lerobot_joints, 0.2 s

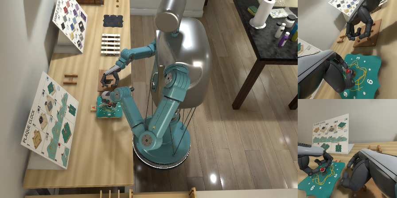R joints 6 18 -33 124 22 -52 58, 394 16 65, -1 79 -62, 100 1 0, 8, tips 18 31 106, 18 64 108, 6 44 74. L joints 33 45 -51 131 31 -73 31, 395 127 44, 0 0 -100, -83 56 0, 7, tips 18 -31 106, 18 -63 107, 6 -43 71. Torso joints 308. Base. Camera 313 1066 1333, -9 -60 -79, -100 4 8
{"right_j1.pos": 6.1, "right_j2.pos": 17.8, "right_j3.pos": -33.5, "right_j4.pos": 123.8, "right_j5.pos": 21.9, "right_j6.pos": -52.1, "right_j7.pos": 57.6, "right_grip.pos": 8, "right_thumb_x.pos": 17.6, "right_thumb_y.pos": 30.5, "right_thumb_z.pos": 106.0, "right_index_x.pos": 17.9, "right_index_y.pos": 63.7, "right_index_z.pos": 108.0, "right_middle_x.pos": 6.5, "right_middle_y.pos": 43.6, "right_middle_z.pos": 74.2, "left_j1.pos": 33.1, "left_j2.pos": 44.7, "left_j3.pos": -51.0, "left_j4.pos": 130.6, "left_j5.pos": 30.7, "left_j6.pos": -72.8, "left_j7.pos": 31.2, "left_grip.pos": 7, "left_thumb_x.pos": 17.6, "left_thumb_y.pos": -30.8, "left_thumb_z.pos": 105.8, "left_index_x.pos": 17.8, "left_index_y.pos": -63.0, "left_index_z.pos": 107.4, "left_middle_x.pos": 6.2, "left_middle_y.pos": -43.1, "left_middle_z.pos": 70.7, "t1.pos": 307.8, "forward.pos": 0.0, "left.pos": 0.0, "turn_left.pos": 0.0}

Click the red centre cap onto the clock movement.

{"right_j1.pos": 11.5, "right_j2.pos": 23.8, "right_j3.pos": -32.7, "right_j4.pos": 126.6, "right_j5.pos": 30.7, "right_j6.pos": -57.3, "right_j7.pos": 55.2, "right_grip.pos": 8, "right_thumb_x.pos": 17.5, "right_thumb_y.pos": 30.9, "right_thumb_z.pos": 106.1, "right_index_x.pos": 17.9, "right_index_y.pos": 63.7, "right_index_z.pos": 108.0, "right_middle_x.pos": 6.5, "right_middle_y.pos": 43.7, "right_middle_z.pos": 73.8, "left_j1.pos": 33.4, "left_j2.pos": 47.4, "left_j3.pos": -48.2, "left_j4.pos": 131.9, "left_j5.pos": 35.8, "left_j6.pos": -72.1, "left_j7.pos": 31.8, "left_grip.pos": 21, "left_thumb_x.pos": 16.6, "left_thumb_y.pos": -20.1, "left_thumb_z.pos": 107.3, "left_index_x.pos": 16.7, "left_index_y.pos": -74.7, "left_index_z.pos": 107.5, "left_middle_x.pos": 6.2, "left_middle_y.pos": -43.5, "left_middle_z.pos": 72.9, "t1.pos": 307.8, "forward.pos": 0.0, "left.pos": 0.0, "turn_left.pos": 0.0}
